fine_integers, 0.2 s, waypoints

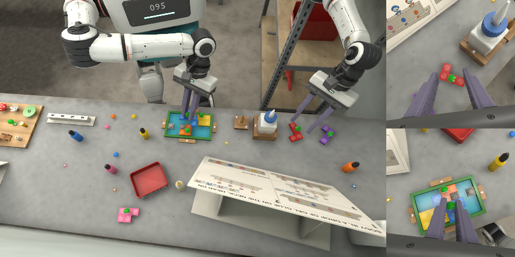R 430 30 877, 31 -28 -91, -68 -73 -1, 16. L 541 394 871, 24 -35 -90, -83 -56 0, 50. Base. Camera 806 25 1601, -40 1 -92, 18 98 -6
42984,2971,87680,27213,-10754,6041,1645,54125,39386,87107,25422,-13524,5702,4979,0,0,0

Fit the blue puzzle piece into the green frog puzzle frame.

42902,2955,86384,27161,-10739,6156,0,54080,39444,85162,25352,-13623,5694,3579,15,-11,-1
